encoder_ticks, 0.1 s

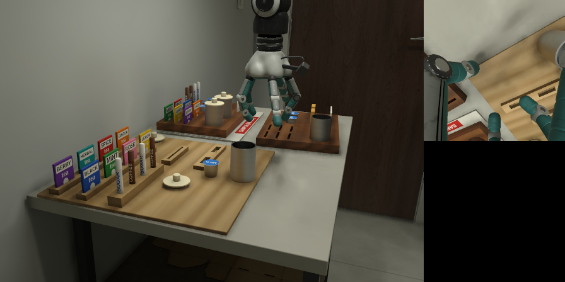R joints 10 29 115 -1 36 -15, 526 -83 927, -1 -1 -100, 99 11 -1, 71, tips 0 -43 147, 113 -37 129, 25 35 146, -25 35 147, -112 -36 130. Torso joints 731. Base. Camera 329 819 1174, 33 -89 -33, -94 -35 1
2161,2384,3357,2037,2456,1874,71,0,-43,147,113,-37,129,25,35,146,-25,35,147,-112,-36,130,731,0,0,2048

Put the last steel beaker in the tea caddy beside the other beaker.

2081,2389,3354,2048,2452,1945,71,0,-43,147,112,-36,130,26,36,146,-25,35,147,-113,-36,129,731,0,0,2048
